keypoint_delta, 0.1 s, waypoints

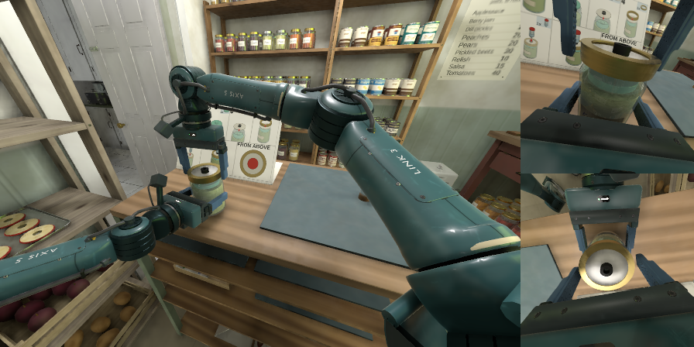R -147 221 406, -1 100 0, -97 -1 24, 99. L -145 290 408, 41 15 90, 91 0 -42, 87. Base. Head -24 29. Camera 344, 0 49 87, 100 0 0

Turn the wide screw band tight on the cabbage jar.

R500500500491499501507499499 L501499500491501505508500496 B500500499 E501500
